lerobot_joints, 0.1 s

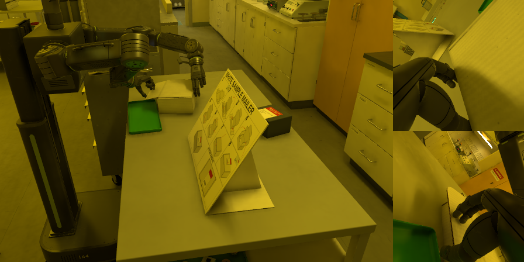R joints 104 23 -130 140 -1 -64 95, 389 28 64, 46 15 -88, 48 79 38, 44, tips 13 11 104, 20 67 105, 5 68 106, -9 34 55, -18 33 50. L joints 84 15 -91 56 122 -60 -72, 606 -18 66, 13 -9 -99, 17 98 -7, 63, tips 12 -1 105, 20 -77 105, 5 -77 105, -8 -33 55, -18 -33 50. Torso joints 694. Base. Camera 404 -1365 621, 12 86 -49, 99 -15 -2
{"right_j1.pos": 103.9, "right_j2.pos": 23.2, "right_j3.pos": -129.9, "right_j4.pos": 140.0, "right_j5.pos": -0.9, "right_j6.pos": -64.4, "right_j7.pos": 94.7, "right_grip.pos": 54, "right_thumb_x.pos": 12.7, "right_thumb_y.pos": 11.1, "right_thumb_z.pos": 104.2, "right_index_x.pos": 20.4, "right_index_y.pos": 67.2, "right_index_z.pos": 105.3, "right_middle_x.pos": 5.0, "right_middle_y.pos": 67.9, "right_middle_z.pos": 105.6, "right_ring_x.pos": -8.5, "right_ring_y.pos": 33.7, "right_ring_z.pos": 55.5, "right_little_x.pos": -18.2, "right_little_y.pos": 33.0, "right_little_z.pos": 49.9, "left_j1.pos": 84.3, "left_j2.pos": 15.0, "left_j3.pos": -90.7, "left_j4.pos": 56.2, "left_j5.pos": 121.9, "left_j6.pos": -59.9, "left_j7.pos": -72.4, "left_grip.pos": 79, "left_thumb_x.pos": 12.3, "left_thumb_y.pos": -1.4, "left_thumb_z.pos": 104.7, "left_index_x.pos": 19.6, "left_index_y.pos": -77.4, "left_index_z.pos": 105.3, "left_middle_x.pos": 5.0, "left_middle_y.pos": -77.3, "left_middle_z.pos": 105.1, "left_ring_x.pos": -8.4, "left_ring_y.pos": -33.4, "left_ring_z.pos": 54.9, "left_little_x.pos": -18.0, "left_little_y.pos": -32.6, "left_little_z.pos": 49.8, "t1.pos": 694.4, "forward.pos": 0.0, "left.pos": 0.0, "turn_left.pos": 0.0}

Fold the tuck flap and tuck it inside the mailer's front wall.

{"right_j1.pos": 98.6, "right_j2.pos": 31.6, "right_j3.pos": -130.8, "right_j4.pos": 136.2, "right_j5.pos": -14.5, "right_j6.pos": -50.5, "right_j7.pos": 90.5, "right_grip.pos": 53, "right_thumb_x.pos": 12.9, "right_thumb_y.pos": 11.0, "right_thumb_z.pos": 104.1, "right_index_x.pos": 19.6, "right_index_y.pos": 66.5, "right_index_z.pos": 105.4, "right_middle_x.pos": 4.9, "right_middle_y.pos": 67.8, "right_middle_z.pos": 105.6, "right_ring_x.pos": -8.5, "right_ring_y.pos": 33.7, "right_ring_z.pos": 55.4, "right_little_x.pos": -17.5, "right_little_y.pos": 33.0, "right_little_z.pos": 49.5, "left_j1.pos": 84.4, "left_j2.pos": 14.8, "left_j3.pos": -90.6, "left_j4.pos": 55.8, "left_j5.pos": 122.1, "left_j6.pos": -60.2, "left_j7.pos": -72.6, "left_grip.pos": 79, "left_thumb_x.pos": 12.6, "left_thumb_y.pos": -1.0, "left_thumb_z.pos": 104.5, "left_index_x.pos": 19.7, "left_index_y.pos": -77.4, "left_index_z.pos": 105.3, "left_middle_x.pos": 5.0, "left_middle_y.pos": -77.3, "left_middle_z.pos": 105.1, "left_ring_x.pos": -8.5, "left_ring_y.pos": -33.5, "left_ring_z.pos": 54.4, "left_little_x.pos": -17.3, "left_little_y.pos": -32.6, "left_little_z.pos": 49.2, "t1.pos": 693.4, "forward.pos": 0.0, "left.pos": -0.1, "turn_left.pos": 0.0}
